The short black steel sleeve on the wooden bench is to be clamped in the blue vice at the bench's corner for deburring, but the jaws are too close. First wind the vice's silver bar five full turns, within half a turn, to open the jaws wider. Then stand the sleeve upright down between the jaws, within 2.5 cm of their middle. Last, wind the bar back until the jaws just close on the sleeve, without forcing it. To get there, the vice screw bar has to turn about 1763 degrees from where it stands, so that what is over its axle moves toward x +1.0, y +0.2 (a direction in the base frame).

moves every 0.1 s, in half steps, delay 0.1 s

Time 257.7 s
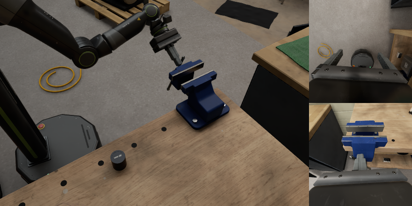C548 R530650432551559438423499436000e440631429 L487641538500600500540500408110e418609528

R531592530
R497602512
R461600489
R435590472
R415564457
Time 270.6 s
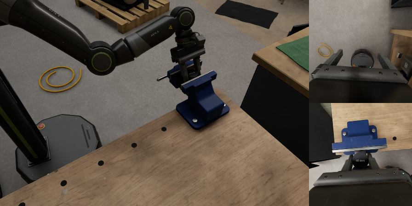C548 R538651410523590464415500447043e459619403 L487641538500600500540500408110e418610528

hold
R496498501
hold
hold
R498500500500500500512
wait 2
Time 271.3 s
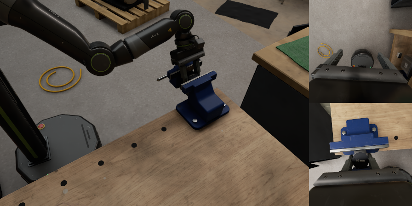C548 R538653410523590464415500447043e459619403 L487641538500600500540500408110e418610528

hold
hold
R496496501
R493488505
R491478509
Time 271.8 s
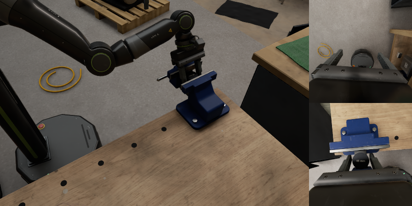C548 R538653410523590464415500447055e459619403 L487641538500600500540500408110e418610528

R488464513
R486452518
R483450520
R484454518
R488466513
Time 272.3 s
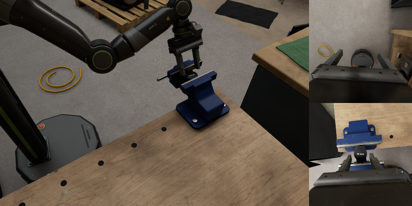C548 R535642415523590464415500447055e460618404 L487641538500600500540500408110e418610528

hold
R498496502
hold
hold
hold
R489492509489494493460
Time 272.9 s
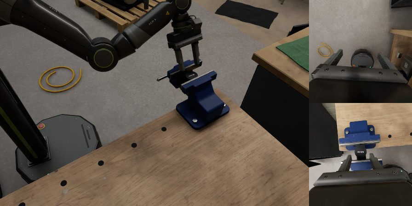C548 R535639416523590464415500447055e461617405 L487641538500600500540500408110e418610528

R477488521478488485460
R460488543474486483460
R444490560472488480500
R432502560470492478500
R429516552473494476460
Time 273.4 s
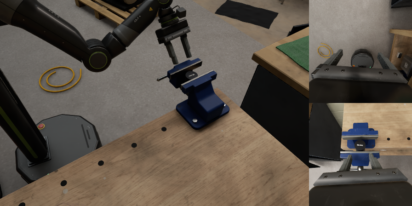C548 R527637424538579451421500439045e450627417 L487641538500600500540500408110e418610528

R435524536476496479469
R447530520478498483500
R472540495485498490500
R495548473493498495500
R507552461
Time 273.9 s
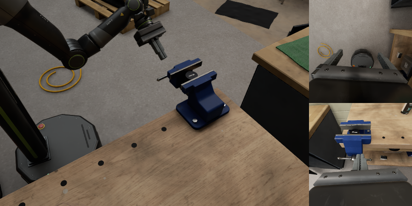C548 R512645433552560439424500436000e425638431 L487641538500600500540500408110e418609528

R505552462
R495546473
R486542484
R485556492
R492572497
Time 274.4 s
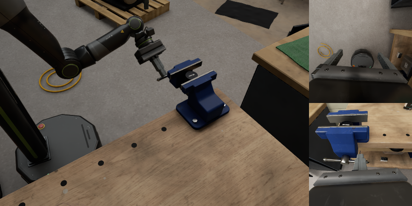C548 R513659424552558438424500435000e421642424 L487641538500600500540500408110e418609528

R507584507
R526582519
R554560537
R574536552
R582500557502500500500
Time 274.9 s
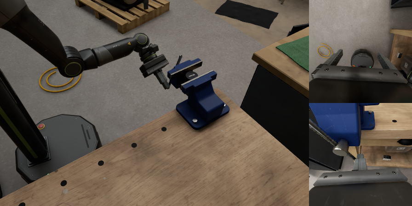C548 R521679429552558437423499436000e432636428 L487641538500600500540500408110e418609528

R580470554
R569432543
R549406528
R517392508
R490386487
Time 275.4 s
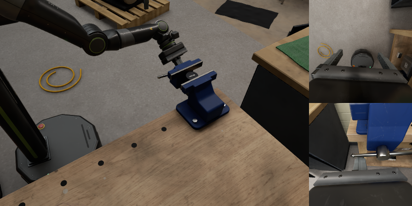C548 R537668440551559437423499436000e447624435 L487641538500600500540500408110e418609528

R460398467
R435422452 L494496499
R417464441
R411498439
R418534443
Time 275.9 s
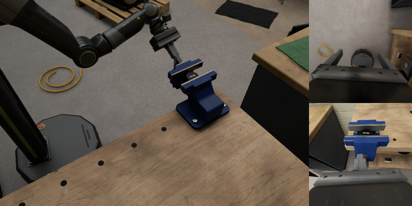C548 R525649432553559439424501435000e435635428 L487641538500600500540500408110e418610528

R431566455
R457592472
R487602494 L498500500
R518600516
R544588534
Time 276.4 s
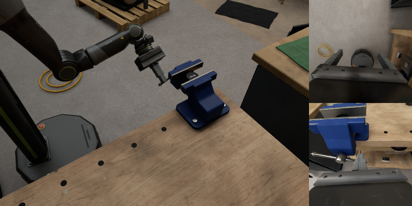C548 R513666422553557438424501435000e420643422 L487641538500600500540500408110e418610528

R568558549
R582522555
R580480552 L498498500
R575444548
R554412535
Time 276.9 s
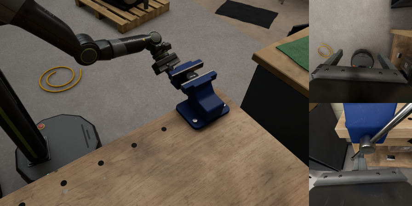C548 R531678434552558437423499436000e441629432 L487641538500600500540500408110e418609528

R530394516
R499388494
R471390474
R443416457 L494498499
R424446446
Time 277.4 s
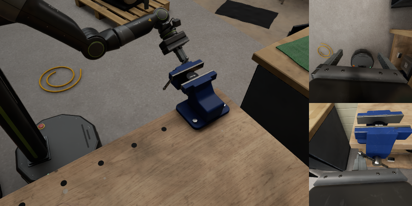C548 R536654437552559438424500436000e444627432 L487641538500600500540500408110e418609528

R422480446
R432508451
R442534463
R455550472
R470550482
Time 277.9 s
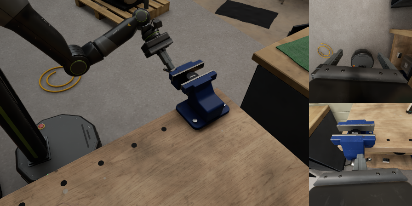C548 R519652425553559439424501435000e428639424 L487641538500600500540500408110e418610528

R483542492
R490524497
L498498500
hold
hold
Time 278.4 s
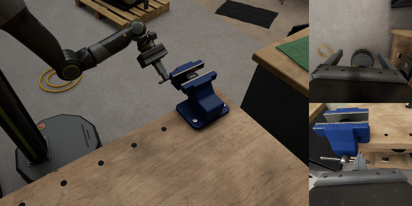C548 R515661422552558438424500436000e423642422 L487641538500600500540500408110e418609528

hold
R496504501
R494508501
R494512501
R494512501
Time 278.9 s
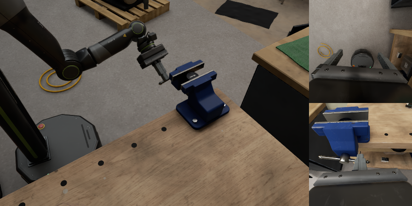C548 R515661422553558438423500436000e423642422 L487641538500600500540500408110e418609528

R494512499
R494512499
R494514499
R494514501
R494514501
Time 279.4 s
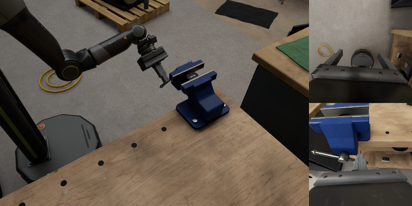C548 R516664422553558438424501436000e422642422 L487641538500600500540500408110e418609528

R494514501
R496512501
R498512502
R498512502
R498512502
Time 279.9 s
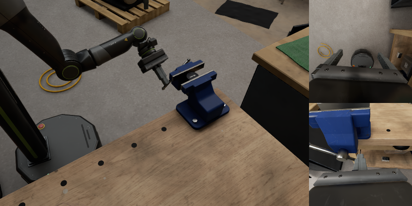C548 R516667423552558438423500436000e422642422 L487641538500600500540500408110e418609528

R500510502
R500510502
R502510502
R501510504
R501510504
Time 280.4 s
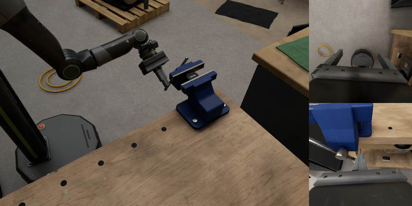C548 R517670423552558438423500436000e423642422 L487641538500600500540500408110e418609528

R501510504
R503508504
R503508504
R503508504
R503508504
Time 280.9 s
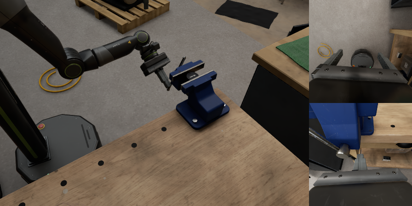C548 R518673424552558438423500436000e425641423 L487641538500600500540500408110e418609528

R505508505
R505508505
R505508507
R507508507
R507508507
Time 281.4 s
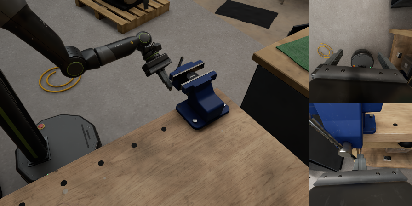C548 R520674425552558437423500436000e427639424 L487641538500600500540500408110e418609528

R507508507
R509508507
R496500500
hold
hold
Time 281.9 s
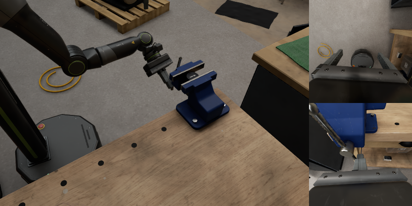C548 R520675426552558438423500436000e428639424 L487641538500600500540500408110e418609528

hold
hold
hold
R490492503
R483486506
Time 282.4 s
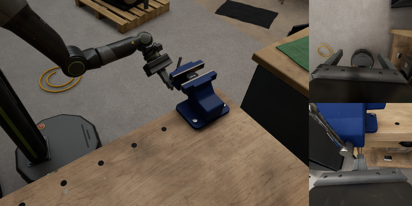C548 R520675426552559438423500436000e428639424 L487641538500600500540500408110e418609528

R476476515
R471468523
R470470527500500500500
R477474523
R486486514
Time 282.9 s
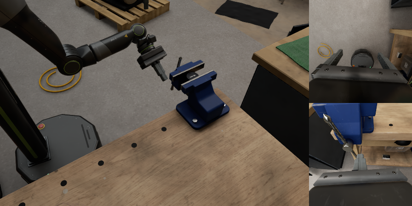C548 R513668432552559438424500435000e421641429 L487641538500600500540500408110e418609528

hold
R498498500
hold
hold
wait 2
R498500498
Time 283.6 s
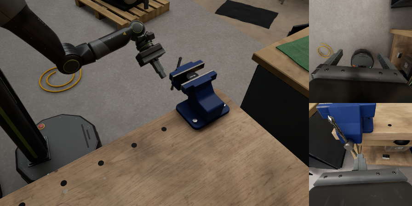C548 R513667432552559438424500436000e421641429 L487641538500600500540500408110e418609528

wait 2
R498498500
hold
R501488508500500500540
R507472523500500500540
R511460538500500500540
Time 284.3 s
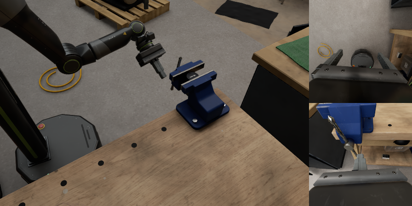C548 R514666433552559438424500436000e423640431 L487641538500600500540500408110e418609528

R513454544500500500540
R511456538500500500540
R510464530500500500540
R506476519500500500540
R499490506500500498540
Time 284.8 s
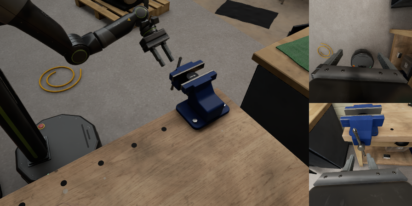C548 R517656443552559438423500436045e428635437 L487641538500600500540500408110e418609528

R498498500500500498540
R498498500500500500536
R498498500
hold
hold
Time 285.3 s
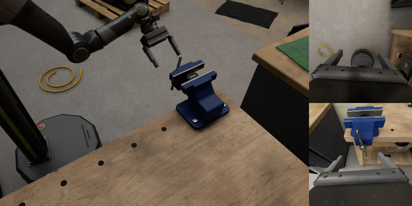C548 R518655444552559438423500436110e428634438 L487641538500600500540500408110e418609528

hold
hold
hold
hold
hold
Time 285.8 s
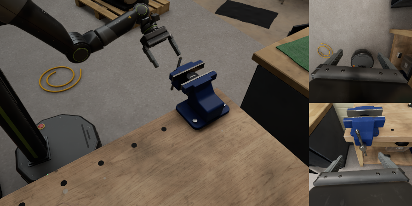C548 R518655444552559438423500436110e428634438 L487641538500600500540500408110e418609528

hold
hold
hold
hold
hold
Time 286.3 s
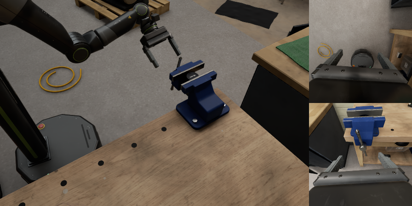C548 R518655444552559438423500436110e428634438 L487641538500600500540500408110e418609528

done
